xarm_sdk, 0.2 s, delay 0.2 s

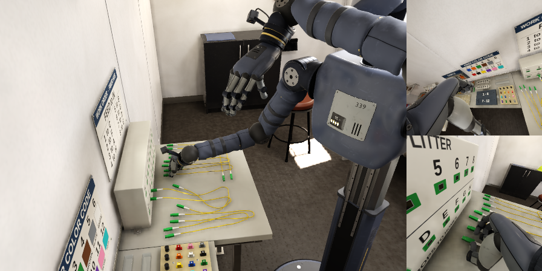R 441 -597 915, 39 -20 -90, -45 -89 0, 7, tips 17 31 106, 18 63 108, 6 43 74, -10 40 66, -21 39 60. L 433 -85 1471, 0 0 -100, -100 0 0, 96, tips 15 12 123, 21 -106 124, 4 -106 125, -13 -107 122, -28 -104 102. Base. Camera 863 419 1787, -44 -73 -53, -84 54 -5
right.set_servo_cartesian([441.2, -596.9, 914.8, 179.9, -26.0, -26.9])
right.set_gripper_position(64)
right.move_thumb(17.2, 31.0, 106.4)
right.move_index(17.7, 63.0, 107.9)
right.move_middle(6.3, 43.3, 74.0)
right.move_ring(-9.9, 40.1, 65.8)
right.move_little(-21.2, 39.0, 59.6)
left.set_servo_cartesian([433.5, -85.4, 1471.0, 179.9, 0.0, -90.0])
left.set_gripper_position(850)
left.move_thumb(15.1, 12.0, 123.1)
left.move_index(21.1, -105.7, 124.2)
left.move_middle(4.0, -106.2, 125.3)
left.move_ring(-12.5, -106.9, 121.6)
left.move_little(-28.1, -104.4, 102.2)
base.move(0.0, 0.0, 0.0)

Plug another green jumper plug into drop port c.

right.set_servo_cartesian([445.1, -597.6, 901.5, 179.9, -26.1, -26.9])
right.move_thumb(16.6, 30.8, 105.8)
right.move_index(17.6, 62.7, 107.8)
right.move_middle(6.5, 43.3, 73.7)
right.move_little(-21.0, 39.0, 59.7)
left.set_servo_cartesian([432.9, -85.2, 1471.1, 179.9, 0.0, -90.0])
